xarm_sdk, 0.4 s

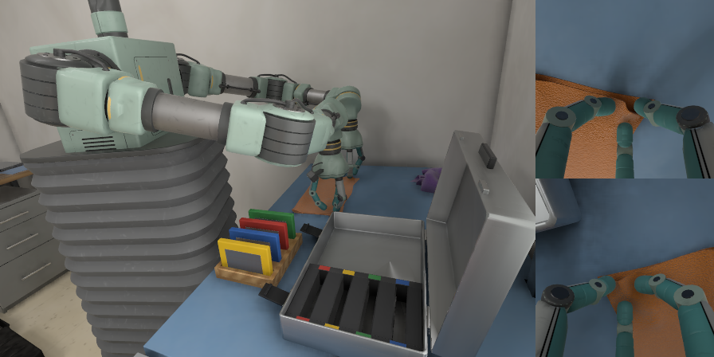R 482 78 826, 0 0 -100, -48 88 0, 25, tips 0 -20 147, 18 10 147, -18 10 147. L 556 315 827, 0 0 -100, 88 47 0, 24, tips 0 20 146, 17 -10 146, -17 -10 146. Base. Camera 444 -681 1204, -16 92 -35, 99 12 -11
right.set_servo_cartesian([482.1, 78.2, 826.0, -179.8, 0.0, -151.1])
right.set_gripper_position(147)
right.move_thumb(0.0, -20.0, 147.0)
right.move_index(17.6, 10.4, 146.7)
right.move_middle(-17.6, 10.4, 147.1)
left.set_servo_cartesian([555.7, 315.1, 826.9, 179.9, 0.0, 118.4])
left.set_gripper_position(142)
left.move_thumb(0.0, 20.1, 146.4)
left.move_index(17.1, -10.0, 146.4)
left.move_middle(-17.1, -9.8, 146.0)
base.move(0.0, 0.0, 0.0)

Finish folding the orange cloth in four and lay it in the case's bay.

right.set_servo_cartesian([482.1, 78.5, 839.5, -179.8, 0.0, -151.1])
right.set_gripper_position(216)
right.move_thumb(0.0, -26.0, 147.0)
right.move_index(22.6, 13.4, 146.7)
right.move_middle(-22.6, 13.4, 147.1)
left.set_servo_cartesian([526.9, 292.4, 853.1, 179.5, 1.0, 122.2])
left.set_gripper_position(211)
left.move_thumb(0.0, 26.0, 146.4)
left.move_index(22.2, -13.1, 146.4)
left.move_middle(-22.4, -12.8, 146.1)
base.move(0.1, 0.0, 0.0)
